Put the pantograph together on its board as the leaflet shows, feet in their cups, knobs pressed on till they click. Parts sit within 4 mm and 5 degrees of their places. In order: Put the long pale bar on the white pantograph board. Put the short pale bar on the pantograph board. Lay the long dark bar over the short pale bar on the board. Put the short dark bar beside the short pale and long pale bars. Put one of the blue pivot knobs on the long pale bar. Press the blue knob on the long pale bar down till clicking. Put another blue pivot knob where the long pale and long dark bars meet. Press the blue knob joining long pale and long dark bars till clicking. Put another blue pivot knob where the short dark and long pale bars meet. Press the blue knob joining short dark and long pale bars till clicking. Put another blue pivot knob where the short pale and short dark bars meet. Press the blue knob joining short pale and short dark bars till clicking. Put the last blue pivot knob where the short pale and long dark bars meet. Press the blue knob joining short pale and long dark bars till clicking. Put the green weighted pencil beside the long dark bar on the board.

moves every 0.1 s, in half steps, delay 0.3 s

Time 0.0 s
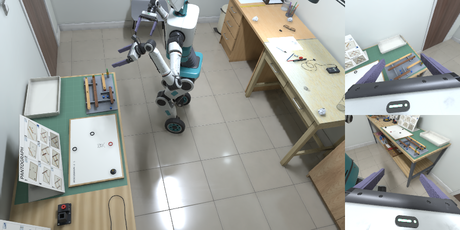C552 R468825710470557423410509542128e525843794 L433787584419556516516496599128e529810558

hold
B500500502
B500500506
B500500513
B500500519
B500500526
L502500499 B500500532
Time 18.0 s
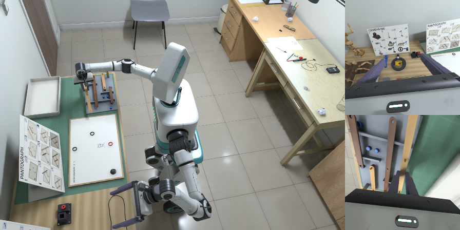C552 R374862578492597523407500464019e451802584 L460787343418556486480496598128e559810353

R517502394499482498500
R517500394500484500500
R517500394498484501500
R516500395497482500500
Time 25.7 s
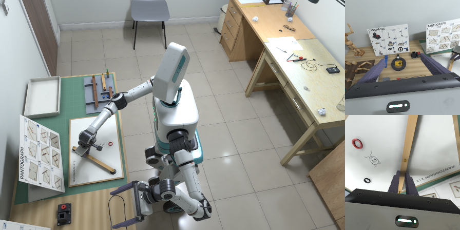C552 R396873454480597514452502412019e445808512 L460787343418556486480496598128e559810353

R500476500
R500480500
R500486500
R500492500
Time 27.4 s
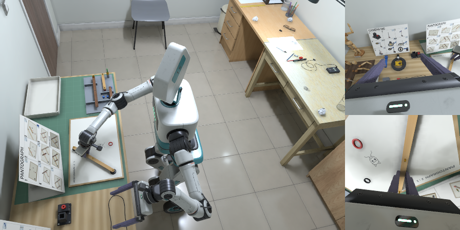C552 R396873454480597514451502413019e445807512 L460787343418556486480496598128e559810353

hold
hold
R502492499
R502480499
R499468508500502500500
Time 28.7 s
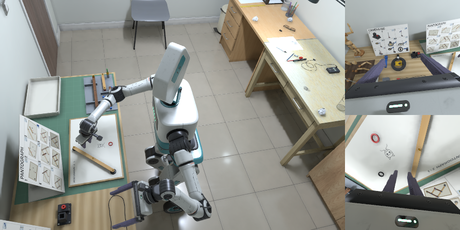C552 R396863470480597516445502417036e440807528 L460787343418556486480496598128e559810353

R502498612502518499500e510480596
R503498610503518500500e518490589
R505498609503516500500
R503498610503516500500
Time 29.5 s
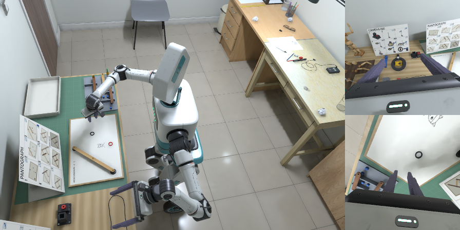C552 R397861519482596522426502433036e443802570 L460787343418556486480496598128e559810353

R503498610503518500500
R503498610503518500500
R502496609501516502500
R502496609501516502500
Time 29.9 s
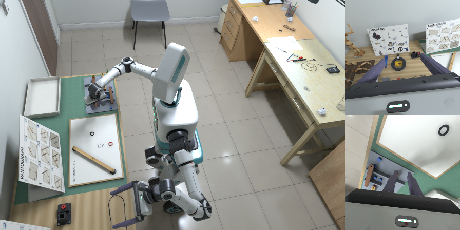C552 R397861543484595525418502442036e452800587 L460787343418556486480496598128e559810353

R503496610502516503500
R503498610504516502500
R503498610503516500500
R503498610501516502500
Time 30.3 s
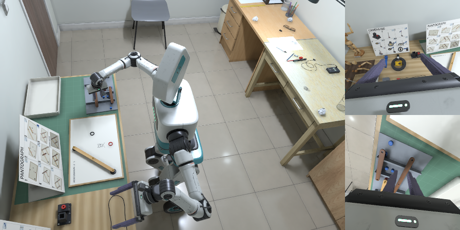C552 R398860567487595528412501453036e463797599 L460787343418556486480496598128e559810353

R503498610501516502500
R503500603501516502500
R503504593502514503500
R504510575504510502500
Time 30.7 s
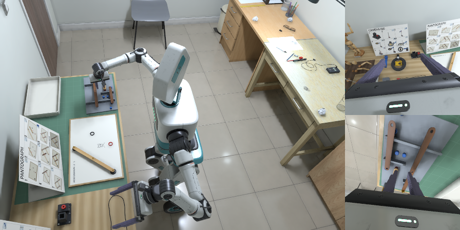C552 R398860591489595531407501464036e472794606 L460787343418556486480496598128e559810353

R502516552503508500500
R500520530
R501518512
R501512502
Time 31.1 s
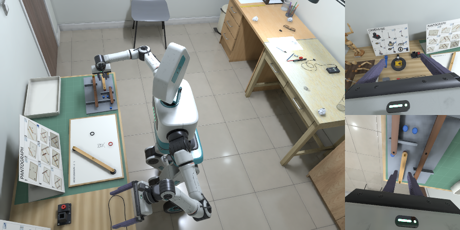C552 R399861611491594533403500474036e478793609 L460787343418556486480496598128e559810353

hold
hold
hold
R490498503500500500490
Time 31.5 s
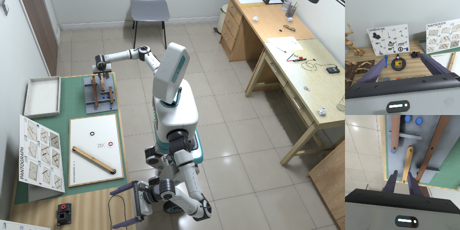C552 R399864615492594533403500476036e478793609 L460787343418556486480496598128e559810353

R479496509
R466494515500498500500
R459494519
R461496517501498502500
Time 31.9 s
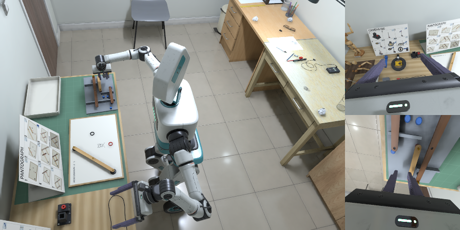C552 R398864616492594533403500476036e477794609 L460787343418556486480496598128e559810353

R468502514
R483506508501498502500
R494510502
R501508502
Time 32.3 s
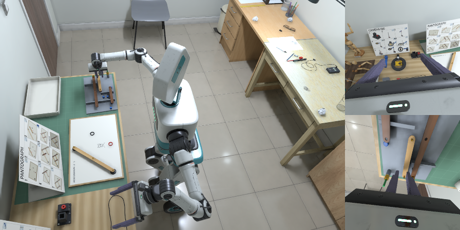C552 R391864619492594533403500475026e471795605 L460787343418556486480496598128e559810353

hold
hold
hold
R499512498
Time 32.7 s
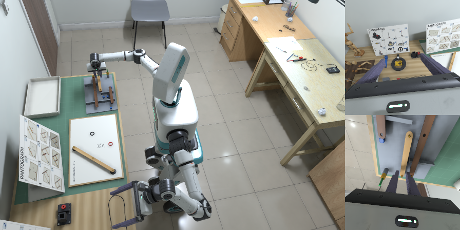C552 R388865620491594533403500474026e469796604 L460787343418556486480496598128e559810353

R499524498
R499536498
R499540498
R499534498
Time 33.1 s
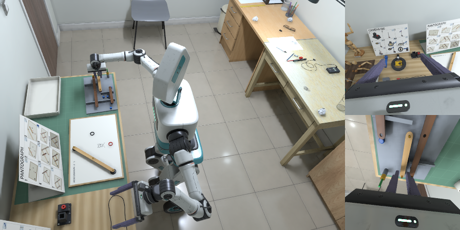C552 R388867620491594533403500474026e469796604 L460787343418556486480496598128e559810353

R500524500
hold
R500502500
R500500500500500500474
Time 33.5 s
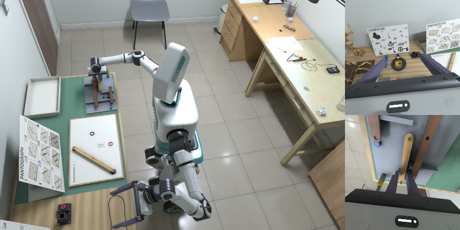C552 R388874620491594533403500474026e468799603 L460787343418556486480496598128e559810353

hold
hold
hold
hold
hold
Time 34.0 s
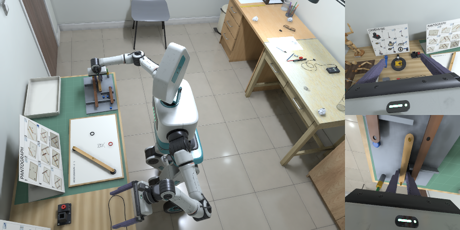C552 R388875620491594533403500474021e468799602 L460787343418556486480496598128e559810353

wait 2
R500488500
R500472500
R500458500
R499452496
R503458480499496498500
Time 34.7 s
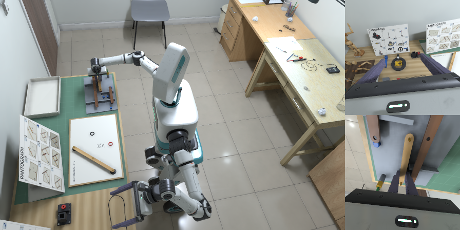C552 R388874620491594533403500474019e468799603 L460787343418556486480496598128e559810353

R506466458500492500500
R509478433500488500500
R509488410500484500500
R511496396499482498500
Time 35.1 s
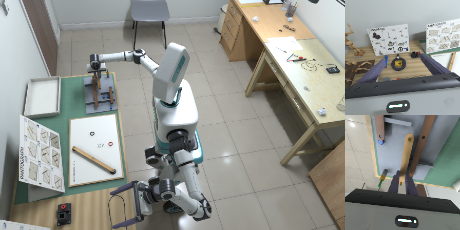C552 R388865618491594533404500473019e469796604 L460787343418556486480496598128e559810353

R514502389499480498500
R514504389499480498500
R514506389499480498500
R513506388499480498500
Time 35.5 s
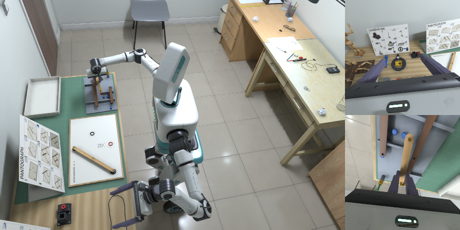C552 R391862600487594532407500462019e470795604 L460787343419556486480496598128e559810353

R515504388500480500500
R514504389500480500500
R514504389499480498500
R513504388499480498500
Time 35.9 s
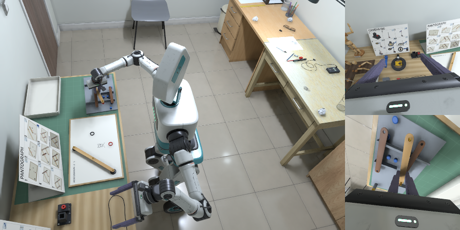C552 R394863575482594530414500448019e466798601 L460787343419556486480496598128e559810353

R513504388500480500500
R514504389500480500500
R514504389497480500500
R514504386497480500500
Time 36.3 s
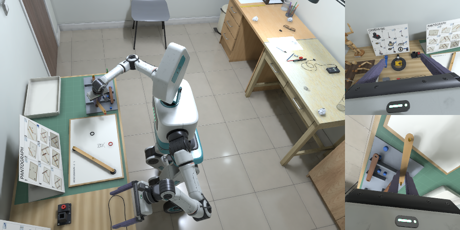C552 R397863551478594527423500436019e458801593 L460787343419556486480496598128e559810353

R514502386500480500500
R514504389500480500500
R512506390498480501500
R513508398498480501500
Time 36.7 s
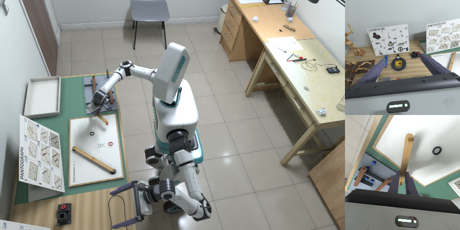C552 R400864526474594523434500425019e449805580 L460787343419556486480496598128e559810353

R512510410500482500500
R508514434500488500500
R505518456497492500500
R503520478497496500500
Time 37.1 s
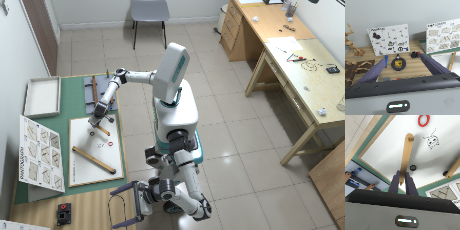C552 R403865503471594519446500416019e442807563 L460787343419556486480496598128e559810353

R501516494
R502510499
hold
R500500500
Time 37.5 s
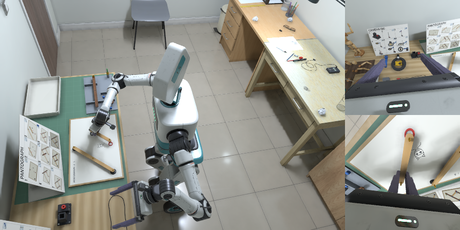C552 R405869492470594516451500413019e440809555 L460787343419556486480496598128e559810353

hold
R500500500
R502508499503500500500
R503516498
R502520499
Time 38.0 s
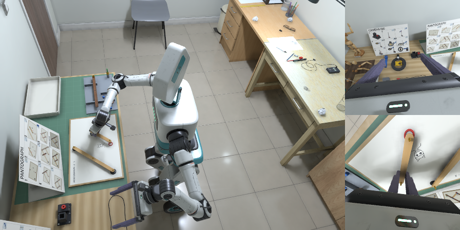C552 R405870492470594516451500413019e441809555 L460787343418556486480496598128e559810353

R500518500
hold
hold
R501502502500500500517
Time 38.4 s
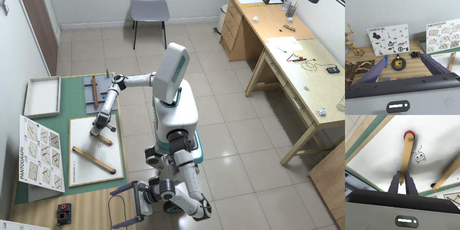C552 R405874492470594518451501413019e441810554 L460787343418556486480496598128e559810353

hold
hold
hold
R500498500
R500488500
